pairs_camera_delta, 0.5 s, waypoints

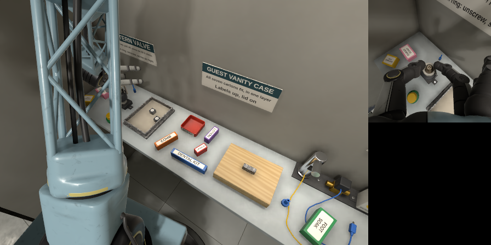R -337 -208 909, -11 -14 98, 98 -17 8, 19, tips 0 -22 175, 30 125 157, 0 20 178, -30 124 157. Camera 745, -5 -62 -78

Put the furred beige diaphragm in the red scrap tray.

position x=-1 y=+4 z=+5 rotation rx=+0.9 ry=+1.0 rz=+1.1 grip=+1 thumb thumb_x=+0 thumb_y=+0 thumb_z=+0 index index_x=+0 index_y=+0 index_z=+0 middle middle_x=+0 middle_y=+0 middle_z=+0 ring ring_x=+0 ring_y=+0 ring_z=+0
